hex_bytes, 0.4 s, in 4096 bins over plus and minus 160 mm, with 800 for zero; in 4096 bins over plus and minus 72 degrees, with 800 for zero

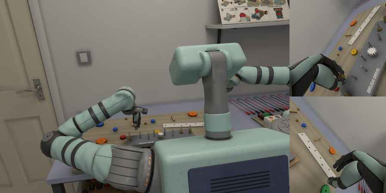R 309 392 848, 0 100 0, -13 0 99, 24, tips 13 21 104, 20 58 105, 6 58 105. L -63 441 782, -1 100 1, -18 0 -98, 6, tips 13 -28 104, 20 -47 105, 5 -48 105. Base. Camera 1382, -2 36 93, 100 6 0

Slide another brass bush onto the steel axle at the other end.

805801800800800800B2C80080080080080080080080080085081285A7FE8037F9FFF800800800800800800800800800800800800
